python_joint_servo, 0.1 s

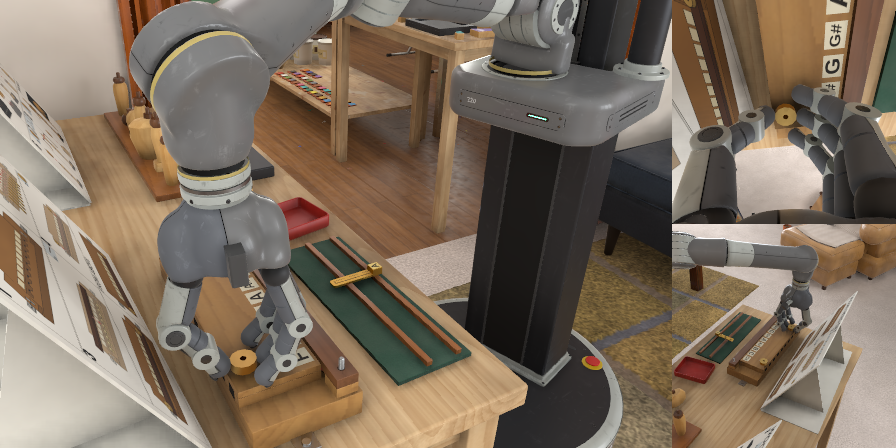R joints 8 75 60 41 -87 101 -160, 816 131 74, -4 2 -100, -91 42 5, 25, tips 0 -23 176, 30 17 177, 0 25 179, -30 17 177. Torso joints 719. Camera 1088 528 476, -63 -62 -48, -71 71 1
arm.servo_j([0.143, 1.306, 1.049, 0.714, -1.523, 1.770, -2.795])
arm.gripper.move(0.025)
arm.move_thumb(0.000, -0.023, 0.176)
arm.move_index(0.030, 0.017, 0.177)
arm.move_middle(0.000, 0.025, 0.179)
arm.move_ring(-0.030, 0.017, 0.177)
torso.move(0.719)

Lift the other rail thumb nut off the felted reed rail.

arm.servo_j([0.140, 1.295, 1.043, 0.704, -1.519, 1.785, -2.809])
arm.gripper.move(0.033)
arm.move_thumb(0.000, -0.028, 0.176)
arm.move_index(0.030, 0.024, 0.177)
arm.move_middle(0.000, 0.031, 0.178)
arm.move_ring(-0.030, 0.024, 0.177)
